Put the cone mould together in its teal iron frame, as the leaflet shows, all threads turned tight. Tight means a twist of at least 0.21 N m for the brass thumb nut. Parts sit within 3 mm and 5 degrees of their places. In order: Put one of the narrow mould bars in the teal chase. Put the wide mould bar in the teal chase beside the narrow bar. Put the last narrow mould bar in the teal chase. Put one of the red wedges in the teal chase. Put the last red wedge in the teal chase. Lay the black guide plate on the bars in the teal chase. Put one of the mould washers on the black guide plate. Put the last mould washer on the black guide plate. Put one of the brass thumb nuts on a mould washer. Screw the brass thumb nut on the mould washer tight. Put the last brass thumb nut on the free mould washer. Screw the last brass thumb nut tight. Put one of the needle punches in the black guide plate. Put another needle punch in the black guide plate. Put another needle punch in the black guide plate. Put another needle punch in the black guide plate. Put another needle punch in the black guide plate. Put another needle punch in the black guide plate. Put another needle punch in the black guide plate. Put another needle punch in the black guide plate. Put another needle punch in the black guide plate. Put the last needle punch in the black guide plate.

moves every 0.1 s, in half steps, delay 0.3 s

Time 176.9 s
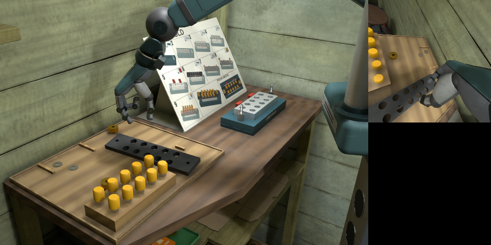C526 R472597460524597498403524509022t515521624i515572625m506544574e568502455

R498524508500502502500
R496530507t500491500
R499534504
R500534502
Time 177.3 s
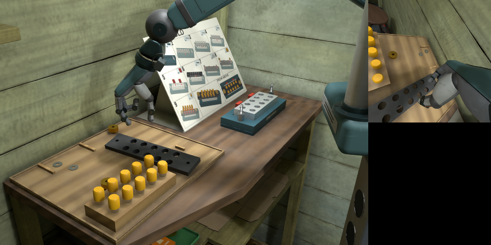C526 R472599460524597498403524509031t515515625i515579625m506544574e567503455

R500532502
R500532500
R500530500
R502530500
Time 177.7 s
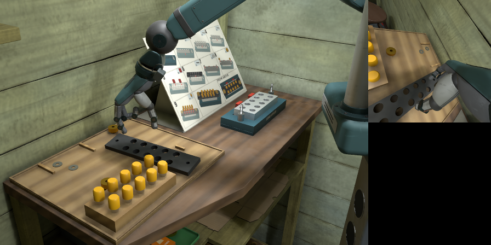C526 R472606461523597498403523510044t515506625i515587625m506544574e565506456

R502524500
R500518500
R500514500
R500512500
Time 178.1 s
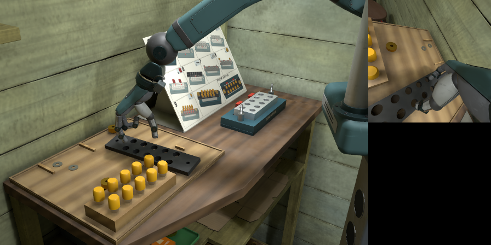C526 R472612461523597498403523510044t515506625i515587625m506544574e563509456

R500510500
R500508500
hold
hold
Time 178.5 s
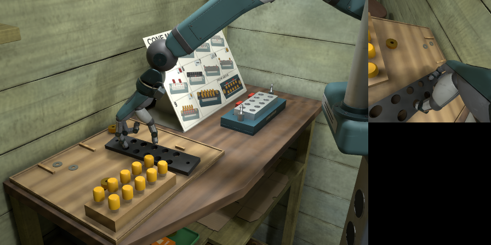C526 R472616461523597498403523510044t515506625i515587625m506544574e562511456

hold
R505500512500502502500
R511500523500504500500
R511498529500504500500
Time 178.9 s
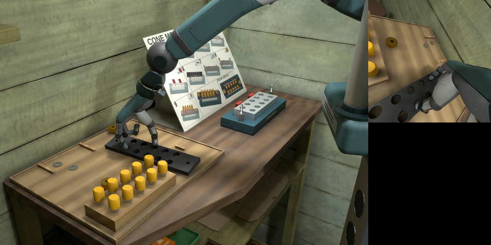C526 R472617461523597498403523510044t515506625i515587625m506544574e562512456

R511500529500506500500
R511500529500506500500
R513500530500506500500
R513500532500506500500i499499501
